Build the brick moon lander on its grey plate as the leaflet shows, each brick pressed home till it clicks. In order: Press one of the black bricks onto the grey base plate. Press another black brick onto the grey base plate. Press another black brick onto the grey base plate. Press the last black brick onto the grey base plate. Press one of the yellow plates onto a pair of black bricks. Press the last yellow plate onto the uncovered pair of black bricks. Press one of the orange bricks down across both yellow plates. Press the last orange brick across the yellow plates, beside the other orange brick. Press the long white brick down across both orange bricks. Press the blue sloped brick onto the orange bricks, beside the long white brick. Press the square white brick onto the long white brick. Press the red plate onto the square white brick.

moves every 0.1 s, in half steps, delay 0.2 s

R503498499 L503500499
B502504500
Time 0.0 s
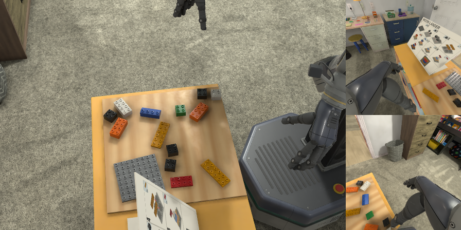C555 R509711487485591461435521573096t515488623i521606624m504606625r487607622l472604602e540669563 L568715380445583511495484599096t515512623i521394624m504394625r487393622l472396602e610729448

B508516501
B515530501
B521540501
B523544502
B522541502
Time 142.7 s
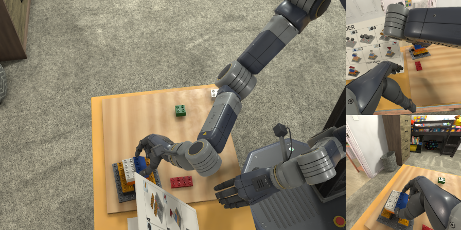C555 R473751387444582486476500597006t516530622i517559622m506544570r490541562l479540556e541723437 L539747370484591539592500539096t515512623i521394624m504394625r487393622l472396602e608754402

Ri498513503m500500502r500500502l500500502
Rt500503500i500499501m500500501r500500501l500500501
Rt500505500i500496500
Rt501515497i501485497m500500498r500500498l501500498
Rt500503500i500497500m500500501r500499500l501500500
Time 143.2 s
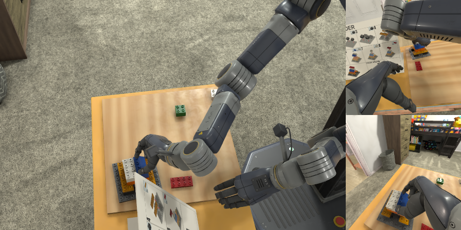C555 R474751387445583486476500597017t515524624i515569625m506543574r490540566l478539560e541722436 L539747370484591539592500539096t515512623i521394624m504394625r487393622l472396602e608754402

Rt501509498i501492498m500500499r500500499l500500499
Rt499499501i499500501m500500502r500500502l500500501
Rt499500501r500500501
Rt499499502i499500502
Rt500502501i500497501
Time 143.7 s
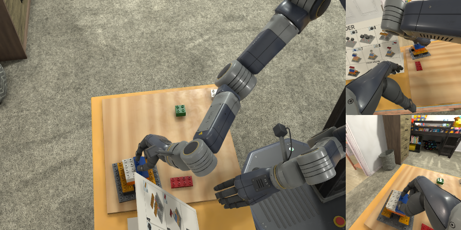C555 R474751387445582486476500597008t515530624i515563625m506543574r490540566l479539559e541722436 L539747370484591539592500539096t515512623i521394624m504394625r487393622l472396602e608754402

Rt500505500i500495500
Rt500506500i501493500
Rt500505500i501494500
Rt500505500i501494500
Rt500505500i501494499
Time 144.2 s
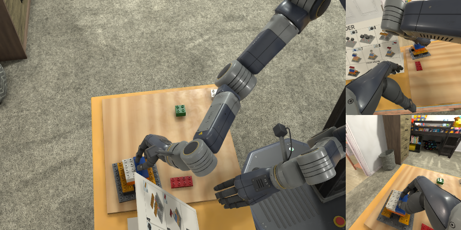C555 R474751387445582486476500597000t515536625i516556626m506543574r490540566l479539559e541722436 L539747370484591539592500539096t515512623i521394624m504394625r487393622l472396602e608754402

R502500501t500505500
R501506503t500504499
R499512502t501514495i502485495m500500498r500500499l500500499
R501520503t501507497i501491497m500500497r500500497l501500497
R504526501t501507497i502490496m500500497
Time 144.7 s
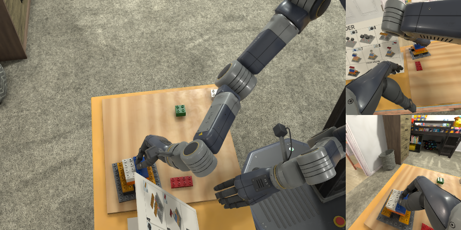C555 R473753387445582486476500597000t515541624i517551625m506543573r490540565l479539559e541722436 L539747370484591539592500539096t515512623i521394624m504394625r487393622l472396602e608754402

R503536503t499506498i501494498m500500497r500500497l500500498
R501542503t498509498i501490497r500501498l500501499
R501542503t497508498i501491497r500501499
Rt498508498
Rm500500501r500500501
